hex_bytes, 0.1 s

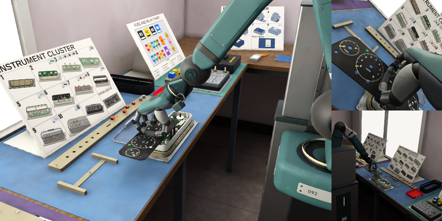R -45 432 741, -3 100 2, -92 -3 40, 15, tips 18 26 107, 17 66 108, 6 45 63. Base. Camera 514, 0 43 90, 100 1 0

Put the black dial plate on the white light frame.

800800800800800800FFF8008008008008008008008008006A2800800
